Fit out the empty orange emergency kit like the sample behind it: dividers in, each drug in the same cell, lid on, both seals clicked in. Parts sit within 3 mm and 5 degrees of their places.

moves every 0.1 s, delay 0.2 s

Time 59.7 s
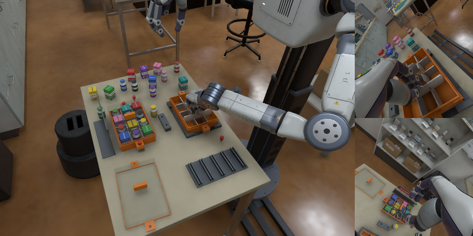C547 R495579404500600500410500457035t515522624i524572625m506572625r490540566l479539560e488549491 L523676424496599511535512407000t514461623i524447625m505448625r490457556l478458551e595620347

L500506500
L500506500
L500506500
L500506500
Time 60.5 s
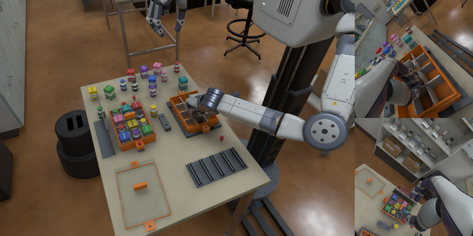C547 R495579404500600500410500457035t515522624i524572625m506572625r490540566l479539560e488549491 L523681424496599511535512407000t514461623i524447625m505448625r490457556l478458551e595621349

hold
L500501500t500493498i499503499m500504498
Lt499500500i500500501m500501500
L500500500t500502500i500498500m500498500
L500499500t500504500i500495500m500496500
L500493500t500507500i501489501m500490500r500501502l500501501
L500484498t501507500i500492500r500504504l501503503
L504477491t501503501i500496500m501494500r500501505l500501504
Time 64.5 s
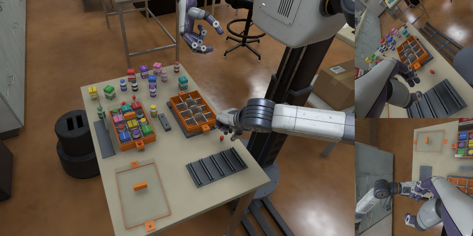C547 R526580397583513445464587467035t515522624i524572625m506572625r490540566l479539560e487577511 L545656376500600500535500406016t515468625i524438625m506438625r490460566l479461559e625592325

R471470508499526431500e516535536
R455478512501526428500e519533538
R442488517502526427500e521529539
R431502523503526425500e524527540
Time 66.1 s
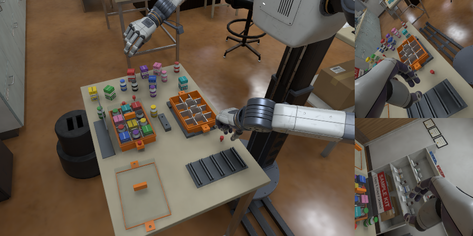C547 R458628453447582477471457414035t515522624i524572625m506572625r490540566l479539560e520602562 L545656376500600500535500406016t515468625i524438626m506438625r490460566l479461559e625592325

R509513517506510479500e503511495
R512510515506508481500e503510495
R513508513506505482500e502509495
R515506511505504484500e502508495
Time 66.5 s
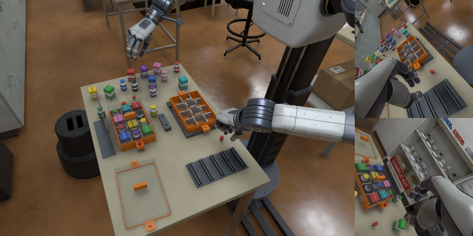C547 R462635461473596491447477418035t515522624i524572625m506572625r490540566l479539560e522606560 L545656376500600500535500406016t515468625i524438625m506438625r490460566l479461559e625593325

R514505510504503486500e502507496
R512503508503502489500e502505497
R510502506503501491500e501504497
R508502504502500494500e501503498
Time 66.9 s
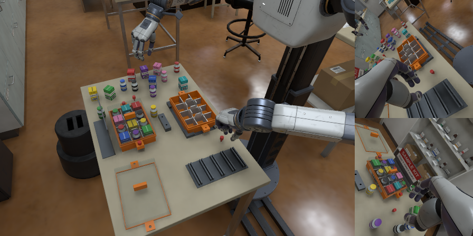C547 R469637466492600497440493420035t515522624i524572625m506572625r490540566l479539560e523608559 L545656376500600500535500406016t515468625i524438626m506438625r490460566l479461559e625592325

R505501503501500496500e501502499
hold
hold
hold
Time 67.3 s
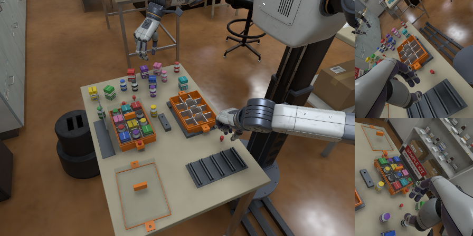C547 R472637467499600498440498420035t515522624i524572625m506572625r490540566l479539560e523609558 L545656376500600500535500406016t515468625i524438626m506438625r490460566l479461559e625592325

R500512500
R500526500
R500544500
R499554500
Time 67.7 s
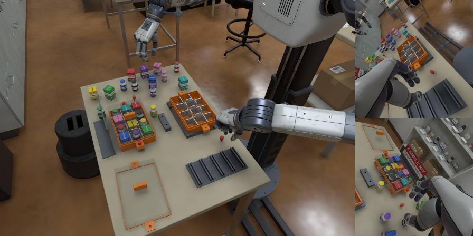C547 R472642467499600499440498420035t515522624i524572625m506572625r490540566l479539560e525611558 L545656376500600500535500406016t515468625i524438626m506438625r490460566l479461559e625592325

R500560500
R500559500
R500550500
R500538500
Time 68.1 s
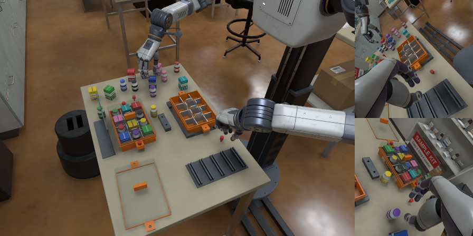C547 R471665467499600498440498420035t515522624i524572625m506572625r490540566l479539560e531618556 L545656376500600500535500406016t515468625i524438626m506438625r490460566l479461559e625592325

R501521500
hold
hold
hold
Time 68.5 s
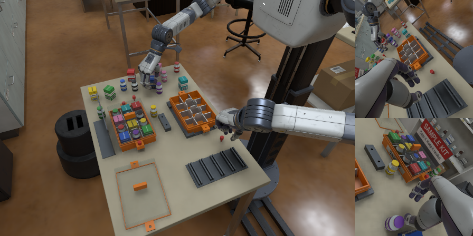C547 R472676467499600498440498420035t515522624i524572625m506572625r490540566l479539560e533621554 L545656376500600500535500406016t515468625i524438626m506438625r490460566l479461559e625592325

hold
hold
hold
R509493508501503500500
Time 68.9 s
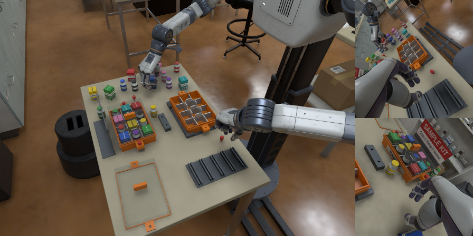C547 R472676467499600498440498420035t515522624i524572625m506572625r490540566l479539560e533621554 L545656376500600500535500406016t515468625i524438626m506438625r490460566l479461559e625592325

R520487518501508500500
R534488530500513500500
R542495536500517500500
R537506531500515500500
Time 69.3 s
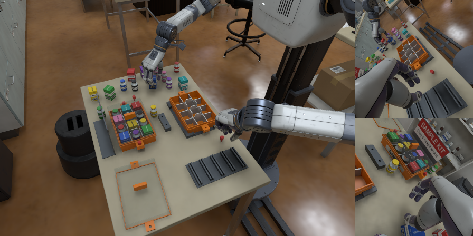C547 R479672473499600499432498427035t515522624i524572625m506572625r490540566l479539560e540618562 L545656376500600500535500406016t515468625i524438626m506438625r490460566l479461559e625592325

R525514521500510500500
R511512510
R503505503
hold
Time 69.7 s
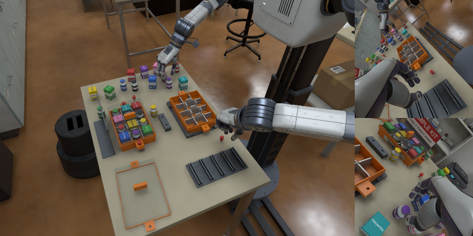C547 R490675483498600499422498438035t515522624i524572625m506572625r490540566l479539560e553617569 L545656376500600500535500406016t515468625i524438625m506438625r490460566l479461559e625592325

hold
hold
R501505500t500504500i500495500m500495500
R501510499
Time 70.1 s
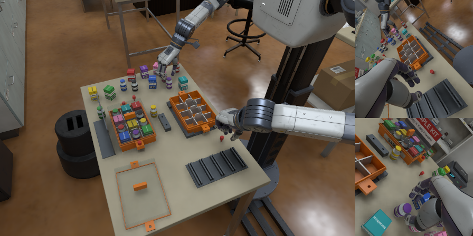C547 R490675483498600499422498438035t515522624i524572625m506572625r490540566l479539560e553616569 L545656376500600500535500406016t515468625i524438626m506438625r490460566l479461559e625592325

R500514499i500495500m500495500
R500513500t500503500i500495500m500495500
R500509500t500503500i500495500m500495500
Rt500503500i500495500m500495500
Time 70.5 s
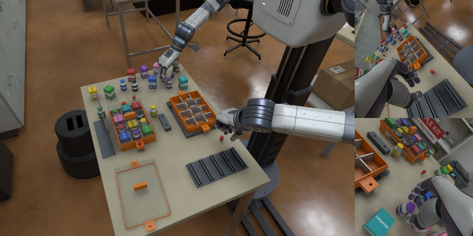C547 R490680483498600499422498438025t515526624i524566625m506566625r490540566l479539560e554618567 L545656376500600500535500406016t515468625i524438626m506438625r490460566l479461559e625592325

Rt500503500i500495500m500495500
Rt500504500i500495500m500495500
Rt500499500i500494500m501500500
R501499500t500502500i499498500m500498499
